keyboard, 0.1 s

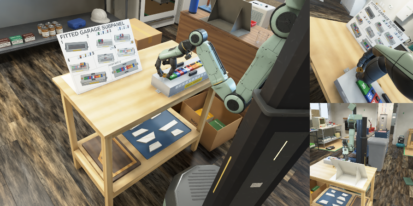R 124 691 1059, 0 100 0, -93 0 36, 18, tips 20 37 148, 31 73 150, 8 74 150, -13 51 67. Base. Camera 797, 7 64 76, 99 -10 0

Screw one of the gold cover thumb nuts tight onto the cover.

> f1 x15
